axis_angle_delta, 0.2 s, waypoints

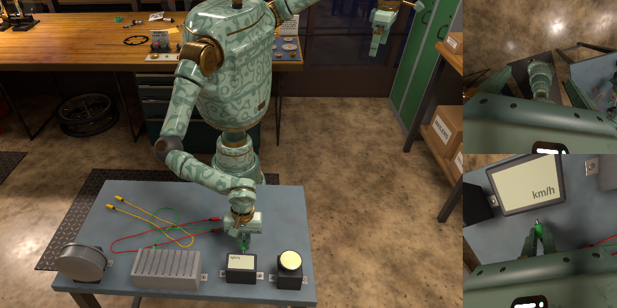R 390 -523 50, 9 -12 -99, -87 -48 -2, 12. L 511 133 477, 0 0 -100, 0 -100 0, 110. Base. Camera 723 -1021 937, -45 61 -65, 83 56 -4

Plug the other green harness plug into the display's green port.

right position: 0.6 -1.5 -0.2; rotation: 0.60 -0.03 0.80 0.9; gripper: 0.0
left position: 0.0 0.0 0.0; rotation: 0.44 0.89 0.14 0.3
base: 0.0 0.0 0.0
